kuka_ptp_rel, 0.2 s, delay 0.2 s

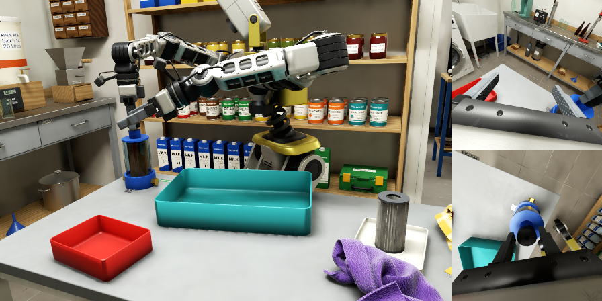R joints 111 -6 -113 50 -58 85 69, 521 43 198, 0 0 -100, -31 -95 0, 48. L joints 124 68 -129 110 60 -17 -137, 574 253 255, 83 -39 -39, -43 -90 0, 110. Torso joints 369. Base. Camera 759 1150 421, -43 -86 -28, -89 46 -5

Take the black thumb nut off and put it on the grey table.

R: PTP_REL {A1 0.41, A2 -0.10, A3 -0.72, A4 0.32, A5 0.69, A6 -0.48, A7 8.91}
R: GRIP(8.5)
L: PTP_REL {A1 -0.02, A2 -0.03, A3 -0.02, A4 -0.05, A5 0.04, A6 0.04, A7 -0.02}
